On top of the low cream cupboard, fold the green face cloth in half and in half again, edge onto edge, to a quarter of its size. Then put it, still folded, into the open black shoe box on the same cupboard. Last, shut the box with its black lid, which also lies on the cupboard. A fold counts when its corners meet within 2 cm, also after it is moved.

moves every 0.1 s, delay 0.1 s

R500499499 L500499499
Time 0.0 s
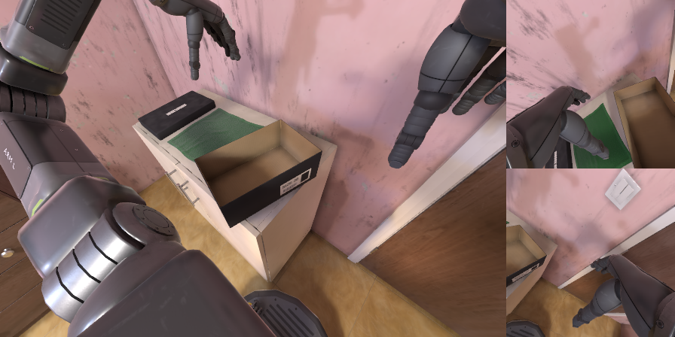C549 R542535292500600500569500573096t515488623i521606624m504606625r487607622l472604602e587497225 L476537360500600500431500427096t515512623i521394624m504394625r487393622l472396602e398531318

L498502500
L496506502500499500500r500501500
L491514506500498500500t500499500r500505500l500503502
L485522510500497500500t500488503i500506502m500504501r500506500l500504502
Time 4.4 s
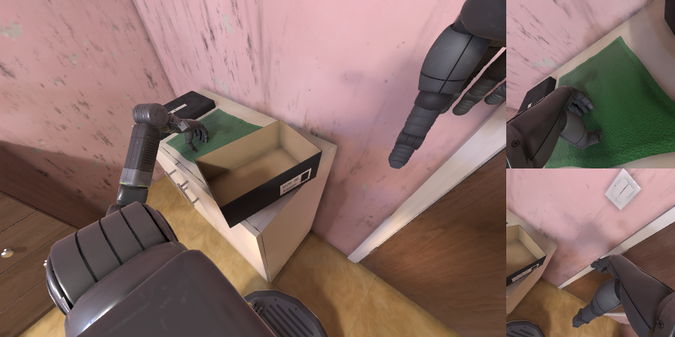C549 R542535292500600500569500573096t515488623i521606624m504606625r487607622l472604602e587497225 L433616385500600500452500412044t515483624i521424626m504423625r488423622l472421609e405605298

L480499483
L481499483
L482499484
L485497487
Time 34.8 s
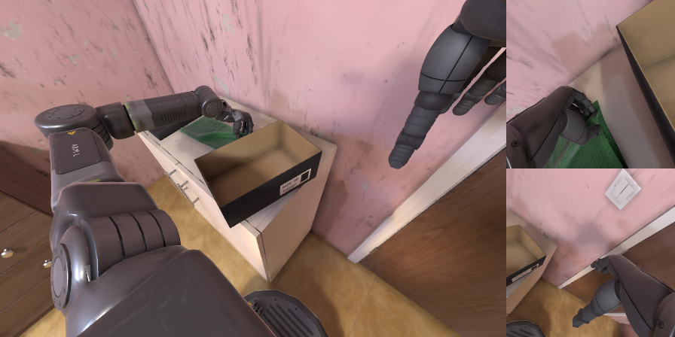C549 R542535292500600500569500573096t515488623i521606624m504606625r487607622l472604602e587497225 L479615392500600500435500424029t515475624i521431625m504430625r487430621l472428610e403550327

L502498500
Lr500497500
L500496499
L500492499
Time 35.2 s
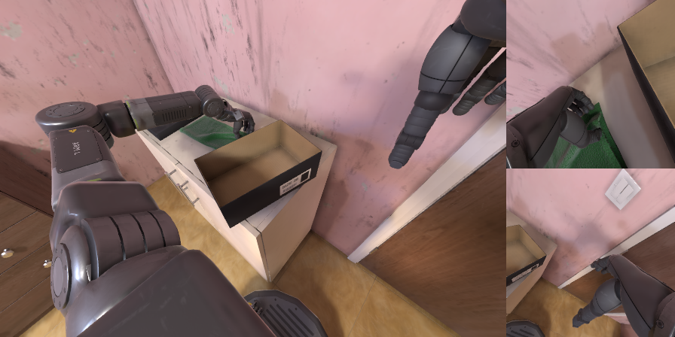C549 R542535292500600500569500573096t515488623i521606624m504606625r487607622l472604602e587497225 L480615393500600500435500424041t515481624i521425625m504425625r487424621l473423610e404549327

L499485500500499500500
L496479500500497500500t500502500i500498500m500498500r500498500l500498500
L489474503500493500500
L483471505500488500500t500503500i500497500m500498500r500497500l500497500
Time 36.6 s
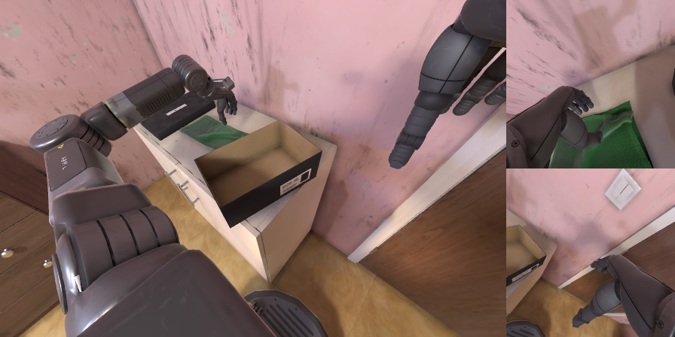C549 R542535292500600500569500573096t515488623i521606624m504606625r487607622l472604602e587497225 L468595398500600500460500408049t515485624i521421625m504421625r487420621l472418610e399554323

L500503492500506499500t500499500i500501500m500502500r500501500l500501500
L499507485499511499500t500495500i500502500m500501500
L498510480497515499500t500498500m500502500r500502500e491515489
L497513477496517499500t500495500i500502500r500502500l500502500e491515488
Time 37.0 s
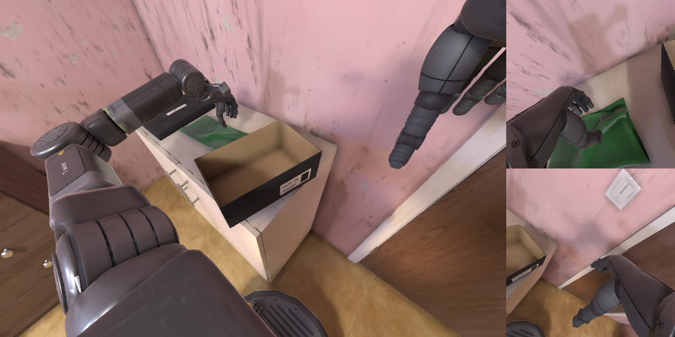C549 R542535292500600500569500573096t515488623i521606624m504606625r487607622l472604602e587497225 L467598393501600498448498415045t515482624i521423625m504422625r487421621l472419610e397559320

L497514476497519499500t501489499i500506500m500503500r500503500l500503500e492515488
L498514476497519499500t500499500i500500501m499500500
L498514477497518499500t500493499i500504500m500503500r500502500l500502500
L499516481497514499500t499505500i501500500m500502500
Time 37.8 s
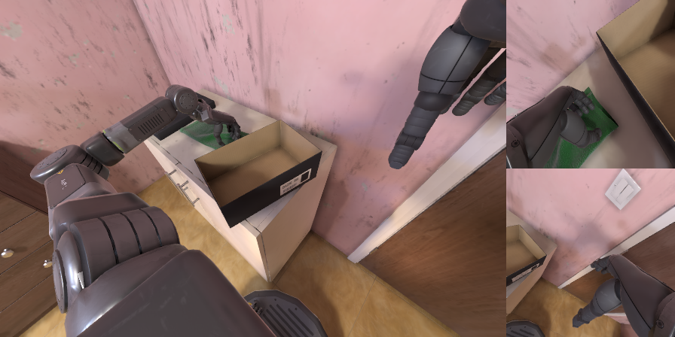C549 R542535292500600500569500573096t515488623i521606624m504606625r487607622l472604602e587497225 L466611380500600491422495438040t515481624i521426625m504426625r487425621l472423610e394567314

L509507505
L511502507
L513500509
L513499510
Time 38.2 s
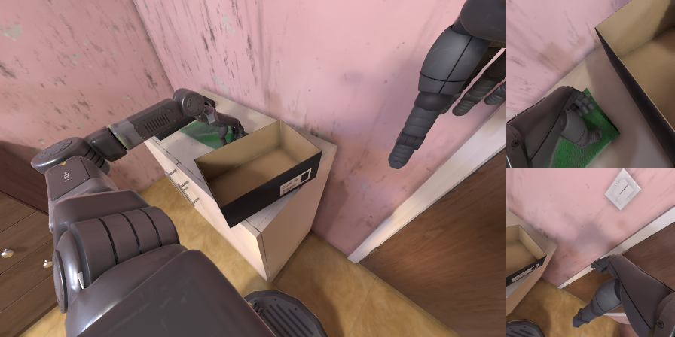C549 R542535292500600500569500573096t515488623i521606624m504606625r487607622l472604602e587497225 L470614383500600491422495438040t515481625i521426625m504426625r487425621l472423610e396562318

L514499510
L514499509
L514498509
L513498509
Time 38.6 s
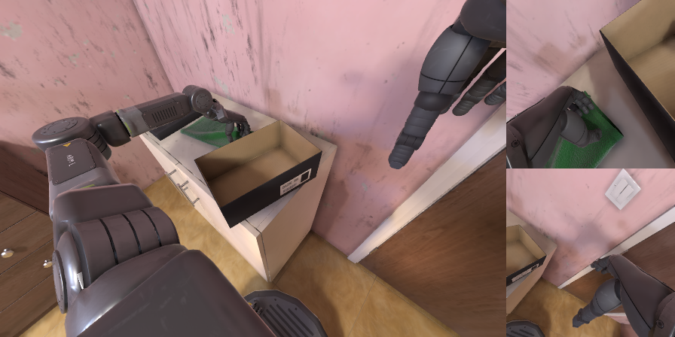C549 R542535292500600500569500573096t515488623i521606624m504606625r487607622l472604602e587497225 L476614387500600491422495438040t515481625i521426625m504426625r487425621l472423610e401553324

L513498510
L513499510
L513497509e516485512
L511493508e512490509
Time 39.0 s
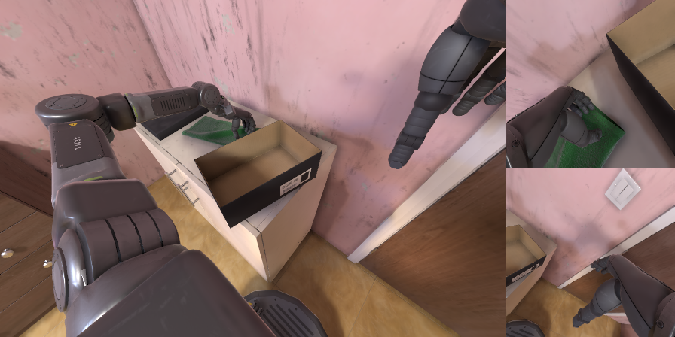C549 R542535292500600500569500573096t515488623i521606624m504606625r487607622l472604602e587497225 L481614392500600491422495438040t515481625i521426625m504426625r487425621l472423610e407545330

L509487508i500499500m500499500r500499500
L503481507501497500500
L496478506501493500500t500502500i500497500m500497500r500497500l500498500
L489478505502488501500t500503500
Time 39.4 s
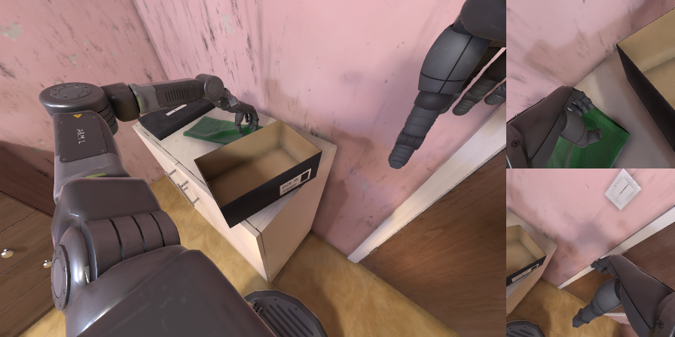C549 R542535292500600500569500573096t515488623i521606624m504606625r487607622l472604602e587497225 L482608395501600492425495434042t515481625i521425625m504425625r487424621l472422610e409542331

L484480504503485501500l500498500
L481481504504482501500t500504500i500497500m500497500r500497500l500497500
L480482504503481501500t500502500i500498500m500498500r500498500
L481482504503481501500t500504500i500496500m500496500r500496500l500495500
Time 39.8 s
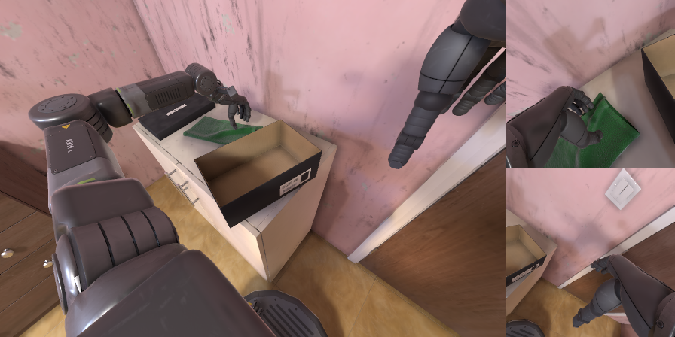C549 R542535292500600500569500573096t515488623i521606624m504606625r487607622l472604602e587497225 L476601398501600496442498418049t515485625i521421625m504421625r487421621l472419610e403548327

L482483504503483501500t500502500i500498500m500498500r500498500l500498500
L486486502503487501500t500503500i500497500m500497500r500497500l500497500
L491491501502491501500
L496495500
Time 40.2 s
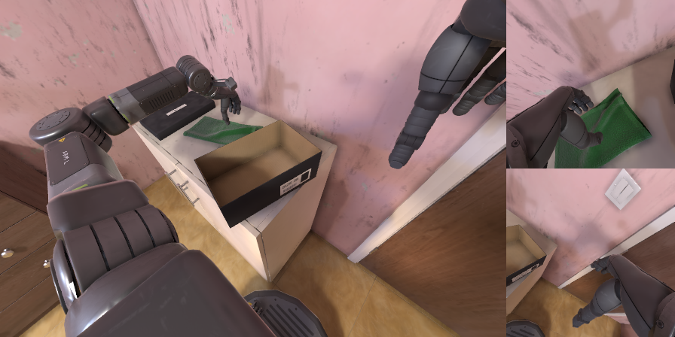C549 R542535292500600500569500573096t515488623i521606624m504606625r487607622l472604602e587497225 L470596399501600500459500409055t515488625i521418625m504418625r487418621l472415610e401552324

hold
hold
hold
L499499499500498500500
L499500499500496500500t500502500i500498500m500498500r500498500l500499500
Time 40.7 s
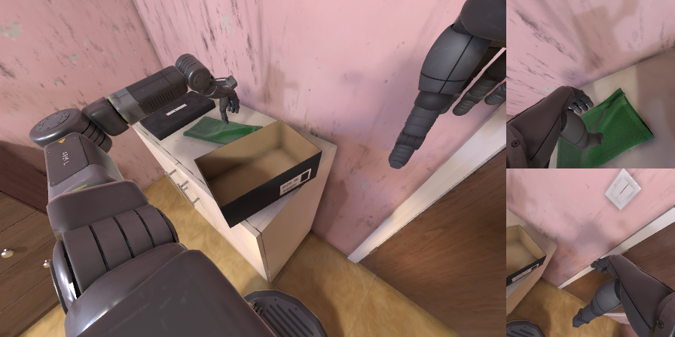C549 R542535292500600500569500573096t515488623i521606624m504606625r487607622l472604602e587497225 L469595400500600500460500408056t515488625i521418625m504418625r487417621l472415610e401552324

L498501500500492500500
L496502500500488501500t500502500i500498500m500498500r500498500l500498500
L495503501500485500500t500503500i500498500m500498500r500498500l501498500
L495504501501483500500i500497500m500497500r500497500l501498500
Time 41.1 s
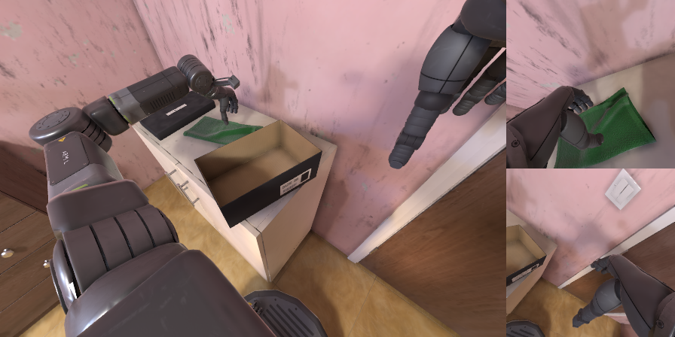C549 R542535292500600500569500573096t515488623i521606624m504606625r487607622l472604602e587497225 L468596400500600500473500404059t515490625i521416625m504416625r487415621l472413610e401551325

L494504501501482500500t500503500i500497500r500497500l500498499
L494503501501481500500t500503500i500497500m500497500r500497500l500498499
L494504501500481500500t500503500i500497500m500497500r500497500l500497499
L494504501500481501500t500503500
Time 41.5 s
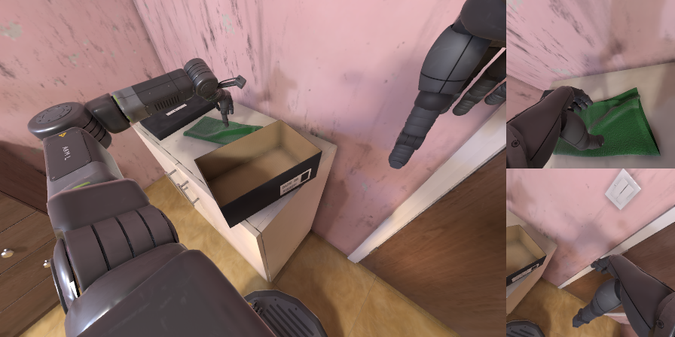C549 R542535292500600500569500573096t515488623i521606624m504606625r487607622l472604602e587497225 L466598401500600501498501400066t515493625i521412625m504413625r487412621l473413610e403547326

L494504502500481501500t500503500i500497500m500497500r500497500l499495498
L494504502500482500500t500503500i500497500m500497500r500497500l500496499
L494504501500482500500t500503500i500497500m500497500r500497500l500497499e510490507
L494503501501481500500t500503500i500497500m500497500r500497500l500496498
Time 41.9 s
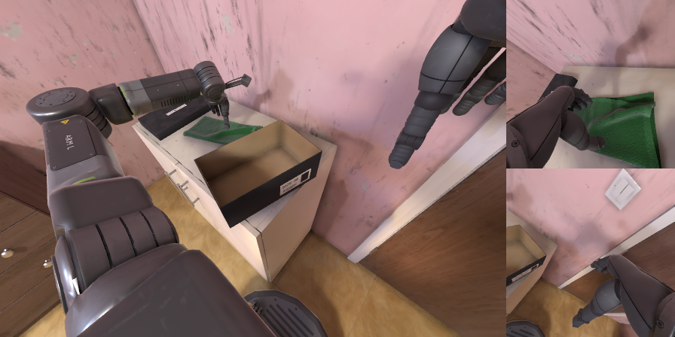C549 R542535292500600500569500573096t515488623i521606624m504606625r487607622l472604602e587497225 L463601402500600500524500403073t515497625i521409625m504409625r487408621l473408608e407542329

L495503501501481500500t500503500m500497500l500497499
L495504502500482500500t501504500i500497500m500497500r500497500l500497499
L494504501500481500500
L494504501500481501500t500503500i500497500m501497500r500497500l499496498
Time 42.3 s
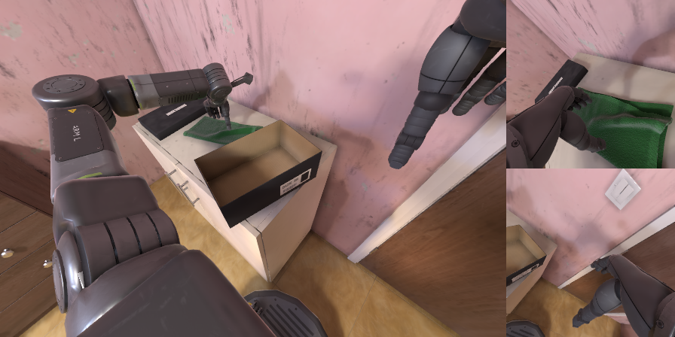C549 R542535292500600500569500573096t515488623i521606624m504606625r487607622l472604602e587497225 L461603403500600501548501412080t515501625i521406625m503406625r487405621l473405607e413537332

L494503501500481501500i500497500r500497500
L494503502501482500500t500503500i500497500m500496500r500496500l500497499
L494503502501482500500i500498500
L494504501500482500500t500503500i500497500m500497500r501497500l500495498
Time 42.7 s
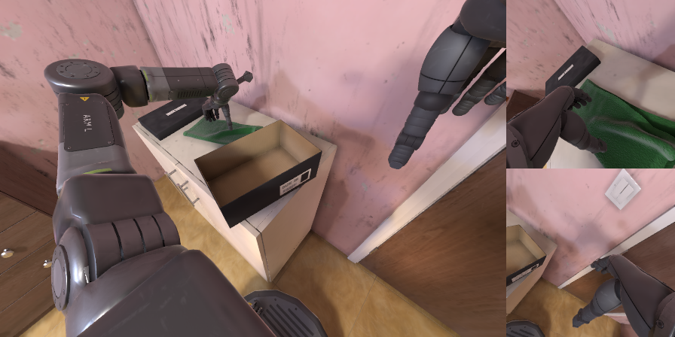C549 R542535292500600500569500573096t515488623i521606624m504606625r487607622l472604602e587497225 L458605404499600501569501428087t515504625i521402625m504402625r487401622l473403606e420534336

L494504501500482500500m500498500
L494504501500482500500t500503499i500497500m500497500r500497500l500497499
L495503501500483501500
L495502501500486501500m500498500
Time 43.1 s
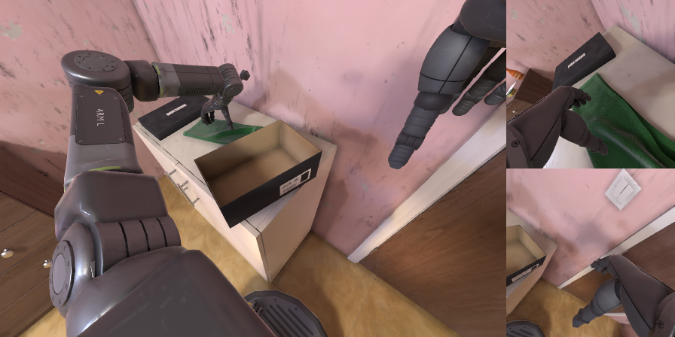C549 R542535292500600500569500573096t515488623i521606624m504606625r487607622l472604602e587497225 L456607405499600501585501448094t515507624i521398625m504399625r488398622l473400604e427533338

L496501500501490500500t500501500
L498500500501493500500
L499499499
hold
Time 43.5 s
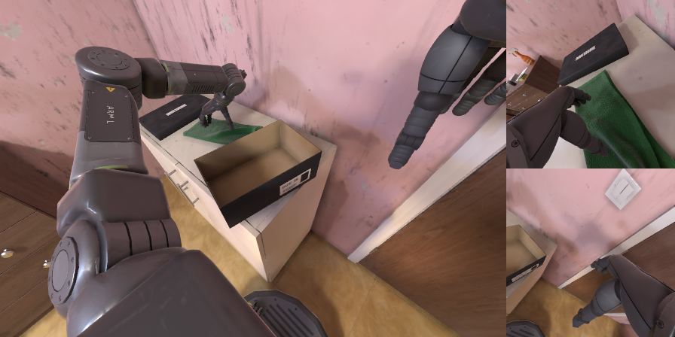C549 R542535292500600500569500573096t515488623i521606624m504606625r487607622l472604602e587497225 L455609406498600501592502460096t515509624i521398625m504398625r487398622l472398604e430533340

hold
L500500499
L500503499
L500507499
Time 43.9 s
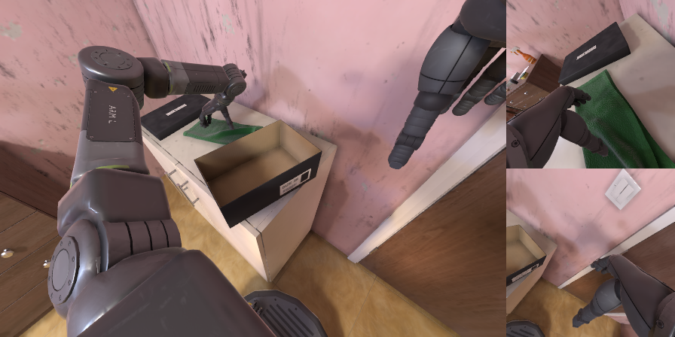C549 R542535292500600500569500573096t515488623i521606624m504606625r487607622l472604602e587497225 L454609406498600501592502460096t515509624i521398625m504398625r487398622l472398604e430533340

L500509498
L500510498
L500510499
L499507498500503500500
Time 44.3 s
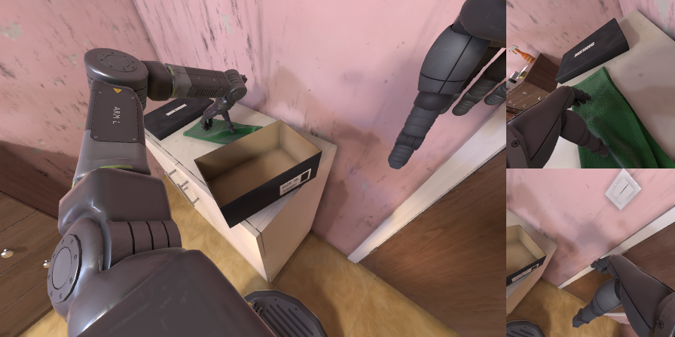C549 R542535292500600500569500573096t515488623i521606624m504606625r487607622l472604602e587497225 L454614406498600501592502460096t515509624i521398625m504398625r487398622l472398604e431534340

L498503497500506500500
L496500496500511500500
L495498495500515500500
L494498494500518500500
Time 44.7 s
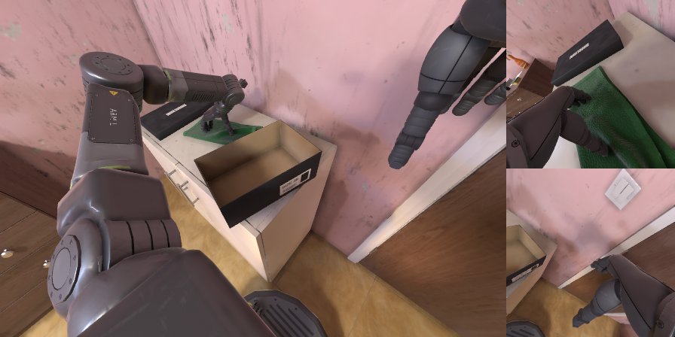C549 R542535292500600500569500573096t515488623i521606624m504606625r487607622l472604602e587497225 L453615405498600501585502448096t515509624i521398625m504398625r487398622l472398604e425535338

L494498494500519500500
L494499494500519500500
L495499494500519499500
L494499494500519499500
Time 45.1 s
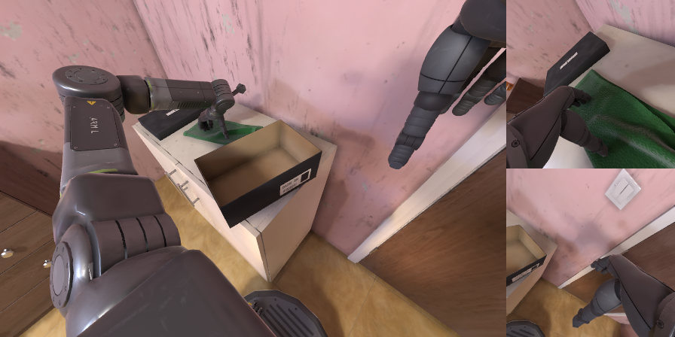C549 R542535292500600500569500573096t515488623i521606624m504606625r487607622l472604602e587497225 L451615403499600501568502427096t515509624i521398625m504398625r487398622l472398604e414539333

L494498494500519500500
L494499493500520500500
L494499493500519500500
L494499494500519500500
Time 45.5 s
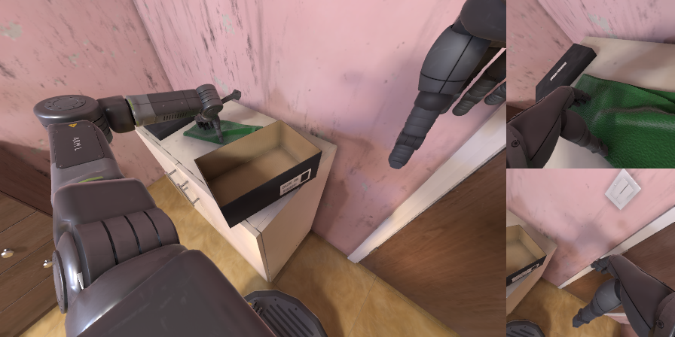C549 R542535292500600500569500573096t515488623i521606624m504606625r487607622l472604602e587497225 L448615401499600501547501411096t515509624i521398625m504398625r487398622l472398604e402550326

L494498494501519500500
L493499494500520500500e483539477
L492499494500520500500e486531478
L490498495500519500500e489527479
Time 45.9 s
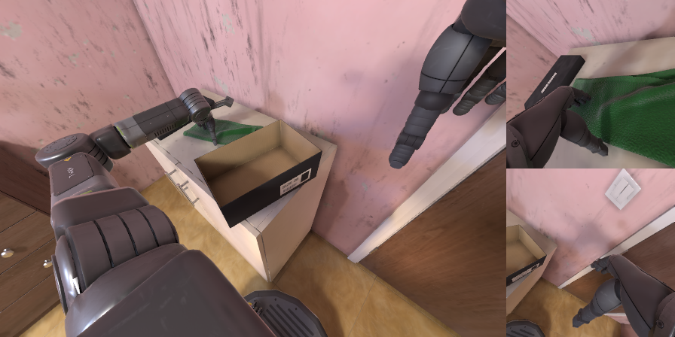C549 R542535292500600500569500573096t515488623i521606624m504606625r487607622l472604602e587497225 L446615399500600501521501402096t515509624i521398625m504398625r487398622l472398604e395565317

L490498495500519500500e491524480
L490499495500520500500e492518482
L490500495500520500500
L490499496501519500500
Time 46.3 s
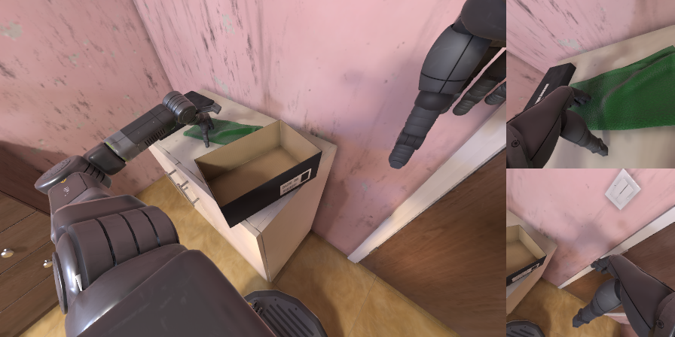C549 R542535292500600500569500573096t515488623i521606624m504606625r487607622l472604602e587497225 L442615397500600501494501400096t515509624i521398625m504398625r487398622l472398604e392573310

L490498496501519500500
L490498495500519500500
L491499495500520500500
L490499495500520500500
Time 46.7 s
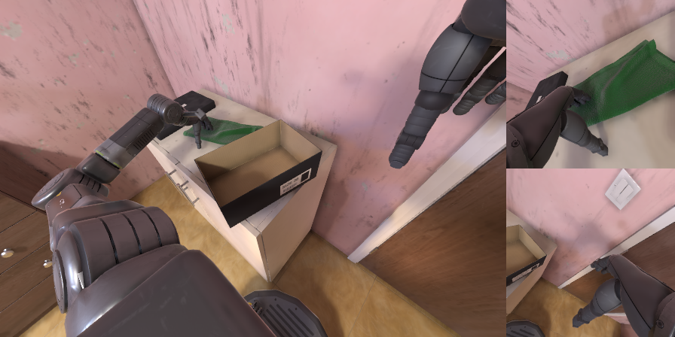C549 R542535292500600500569500573096t515488623i521606624m504606625r487607622l472604602e587497225 L438615396501600502468502405096t515509624i521398625m504398625r487398622l472398604e390577305

L490499495500520500500
L489499493500519500500
L489499492500519500500
L489498492500519501500
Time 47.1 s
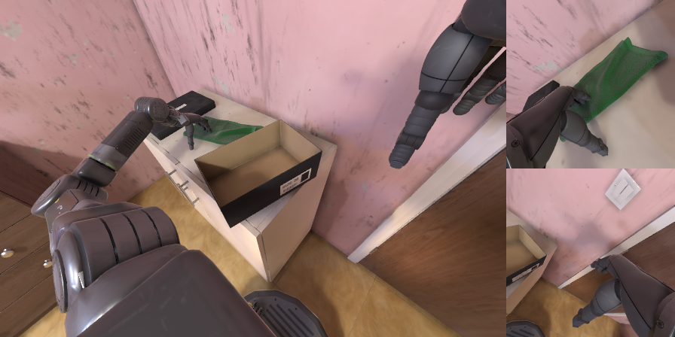C549 R542535292500600500569500573096t515488623i521606624m504606625r487607622l472604602e587497225 L433615394502600502444502417096t515509624i521398625m504398625r487398622l472398604e390579303

L489498492500518501500
L492498493500513500500
L495499495500509500500
L498499497
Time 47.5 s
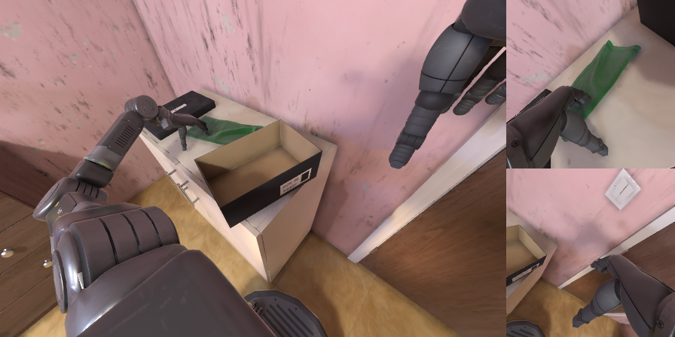C549 R542535292500600500569500573096t515488623i521606624m504606625r487607622l472604602e587497225 L430615391502600501429502430096t515509624i521398625m504398625r487398622l472398604e390580302

hold
L500499499500500500500
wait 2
L504494500500499500500t500497500i500502500m500501500r500505500l500501501
L507490501500498501500t500490502i499505501m500503500r500506500l500505502e499492504
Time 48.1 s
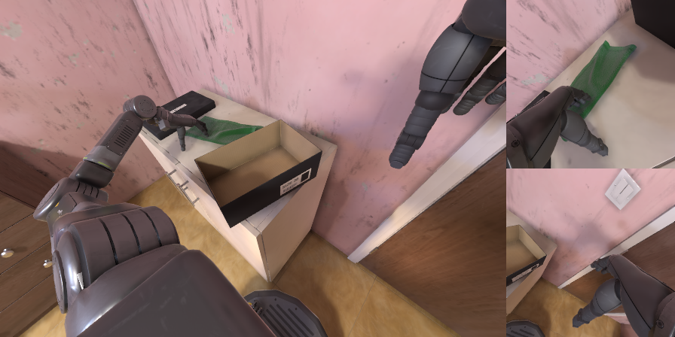C549 R542535292500600500569500573096t515488623i521606624m504606625r487607622l472604602e587497225 L429615391501600501428502431096t515509624i521398625m504398625r487398622l472398604e390580302

L514485503499496501500t500496500i500505500m500505500r500504500l500501500
L520483505499494501500t500497500i500504500m500505500r500505500l500503502
L527485508499492501500t500499499i500503499m500505500r500505500l499503501
L532490509500491500500t500498499i500503499m500505500r500505500l500505502
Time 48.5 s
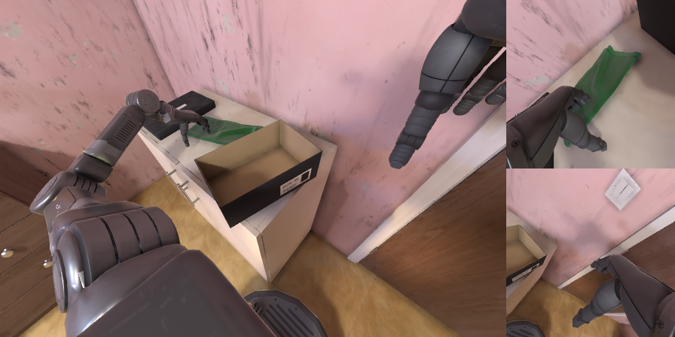C549 R542535292500600500569500573096t515488623i521606624m504606625r487607622l472604602e587497225 L435609393500600500432500427084t515502625i521404626m504403625r487404622l473403606e391575307

L536495510500491500500t500497500i500504500m500505500r500504500l500502501
L538497511500490500500t500495500i500506500m500505500r500505500l500504502
L538497511500490500500t500494500i500506500m500505500
L538497511501490500500i500505500m500505500r500505500
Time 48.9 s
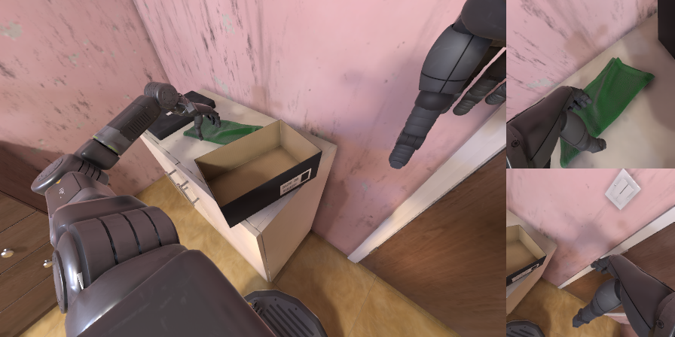C549 R542535292500600500569500573096t515488623i521606624m504606625r487607622l472604602e587497225 L450608397500600499443499418074t515498625i521410625m504409625r487410621l472408608e394567315

L538497511501490500500t500496500i500504500m500505500r500503500l500503501
L537497511501490500500t500494500i500504500m500502500r500504500l500504500
L534499509500491500500t501480499i500511500m500505500
L529503508500492499500t500497500i500502500m500503500
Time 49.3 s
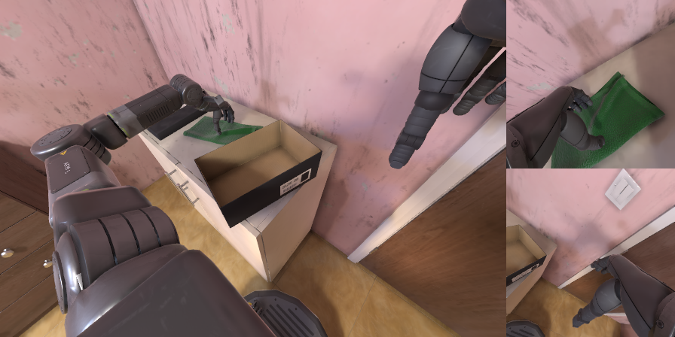C549 R542535292500600500569500573096t515488623i521606624m504606625r487607622l472604602e587497225 L464607402499600500454500411062t515491624i521415625m504414625r487415621l472414610e401553324

L520508505500495499500t500490499i500506500m500505500
L511511502t499508500i500496500m500501500
L504512499500499500500
L501511499m500499500
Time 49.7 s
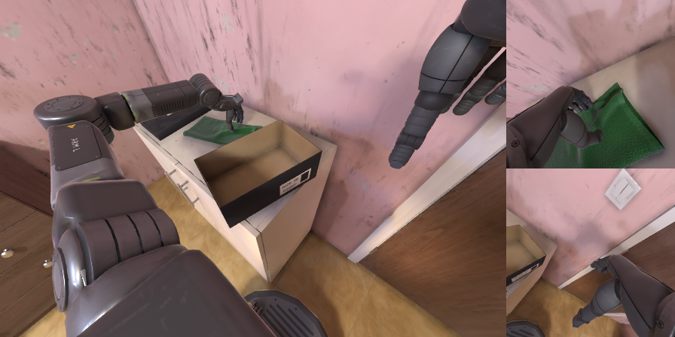C549 R542535292500600500569500573096t515488623i521606624m504606625r487607622l472604602e587497225 L472611404500600500459500409051t515485624i521419625m504418625r487416621l472414609e406546329

L500509499
L500507499
L500505499
L500503499
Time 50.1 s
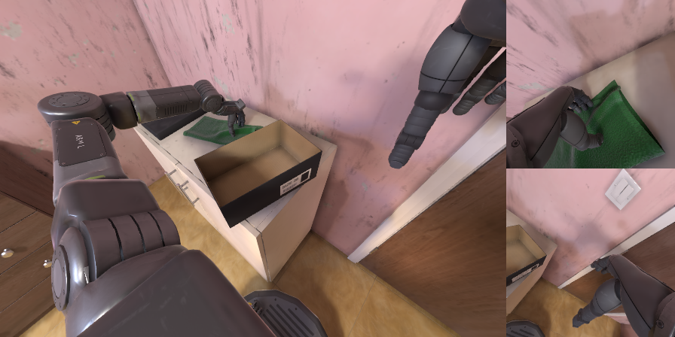C549 R542535292500600500569500573096t515488623i521606624m504606625r487607622l472604602e587497225 L472615404500600500460500408058t515490624i521417625m504417625r487416621l472414609e407545329

hold
Lm500499500
hold
Lt501500500
hold
L499500498t501503500i500496500m500495501r500497500l500497500
L499501496t501504500m500494501
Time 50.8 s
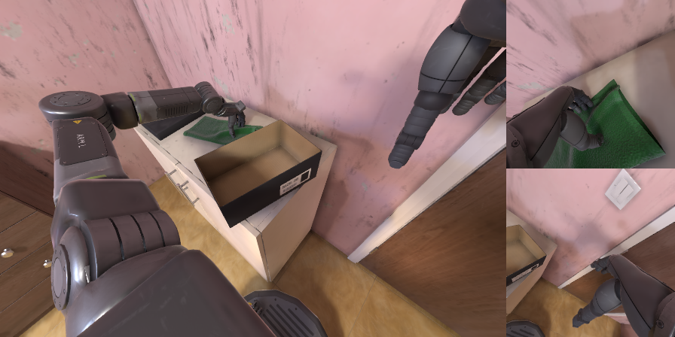C549 R542535292500600500569500573096t515488623i521606624m504606625r487607622l472604602e587497225 L472616405500600500460500408058t515490624i521417625m504417625r487416621l472414609e407545330

L498501495t501506500i500493500m500492501r500495500l501499500
L498500495t500507500i500493500m500492500r500496500l501500500
L498500495t500508500i500493500m500492500r500496500l501499500
L499501495t500509500i500492500m499491500r500496500l500496499
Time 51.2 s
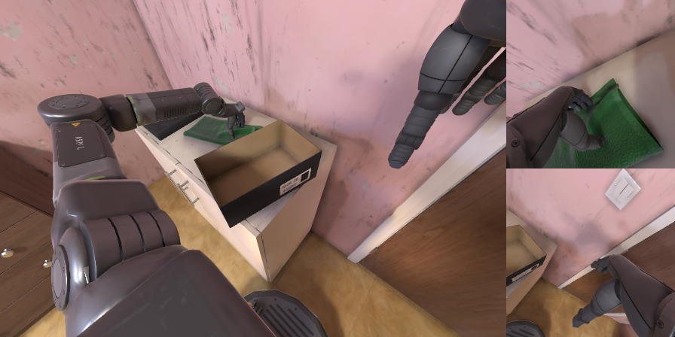C549 R542535292500600500569500573096t515488623i521606624m504606625r487607622l472604602e587497225 L471616403500600500460500408069t515495624i521411625m504411625r487411622l473412609e406547329

L499501496t500508500i500493500m499492500l500496499
Lr500498500l499496499
L498500497500501500500t500501500m500497500r500501500l500499500
L497500496500504500500t500490500i500504500m500503500r500504500l500503501
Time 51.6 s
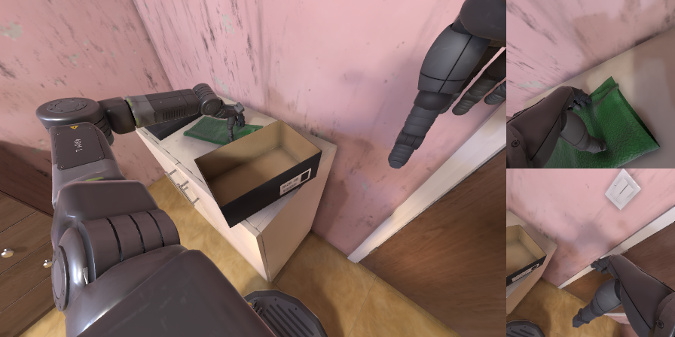C549 R542535292500600500569500573096t515488623i521606624m504606625r487607622l472604602e587497225 L471616402500600500460500408082t515502624i521405626m504405625r487407622l472407608e405548328

L494501493500509500500t500477500i500511501m500508500
L491500489500514500500t501466498i500519501m500512500
L488500486499517500500t501472497i500517500m500511500r500503500l500502501
L487501484499519500500t500486497m500509499r500508500l500507500
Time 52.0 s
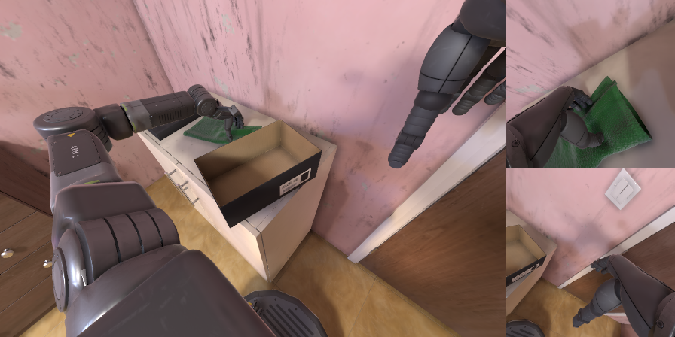C549 R542535292500600500569500573096t515488623i521606624m504606625r487607622l472604602e587497225 L468616400500600501448501415047t516477624i521416627m504413625r487411622l473410609e400555323

L487501484499520501500t500496498i500510498m500512499r500513500l500512500e488519486
L487501484500521501500t499503501m500510500r500515500l500515500e490516487
L486500484500521500500t499505501i500505499r500512500e491515487
L486500483499521500500t499505502r500508500l500507500
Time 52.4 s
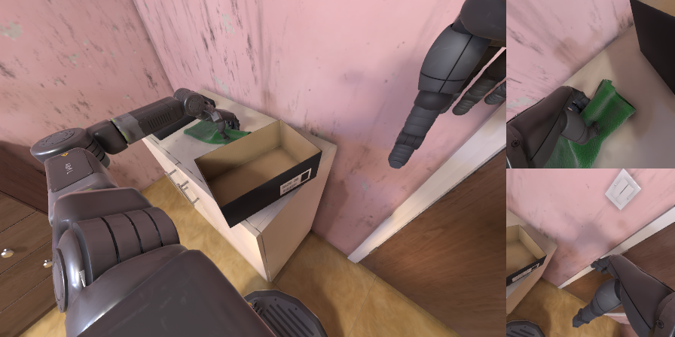C549 R542535292500600500569500573096t515488623i521606624m504606625r487607622l472604602e587497225 L463616394500600501427501432027t516469622i520428625m504426624r487425622l473424609e395562318

L486500483499521500500t499504501m500502500r500505500l500505500
L487501484499521500500t499504501
L486500485500521500500m500501501r500502500
L485500485500521501500
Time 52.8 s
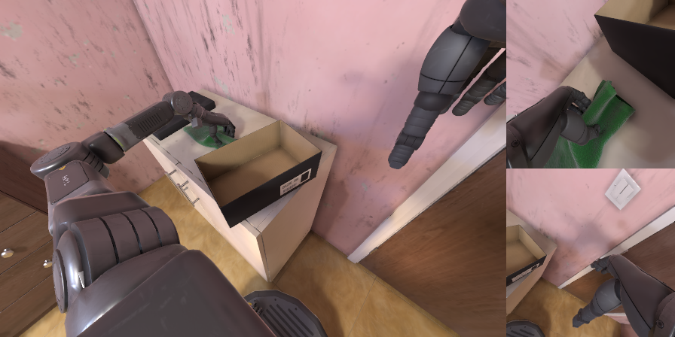C549 R542535292500600500569500573096t515488623i521606624m504606625r487607622l472604602e587497225 L458616389501600500411501455030t515473624i520428625m504428624r487432622l472430609e394567314

L483500487500521501500i501500501l500501500
L481500489499521500500r500501500
L479500491499521500500m500501500
L478501492499520500500i500501500r500501500l500501500
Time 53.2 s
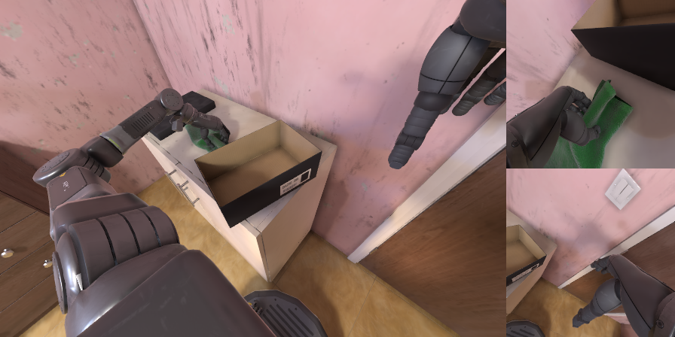C549 R542535292500600500569500573096t515488623i521606624m504606625r487607622l472604602e587497225 L451616384501600501402501482031t515474624i521428626m504428625r487433622l472431609e394569314

L478501493500521501500r500501500e502492506
L478500494500521501500
L478500494499521501500
L477500494499521500500
